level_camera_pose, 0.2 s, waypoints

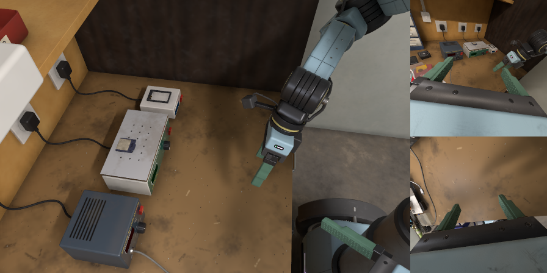R 113 612 381, -31 93 -21, 24 29 93, 87. L 132 455 137, -66 25 70, 73 1 69, 110. Camera 704, -1 80 61, 100 2 0
R528653345469593479524529593087 L533614284434525570573501569110

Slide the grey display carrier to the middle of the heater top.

R516654340463592484527527593083 L533614286434525570573501569110
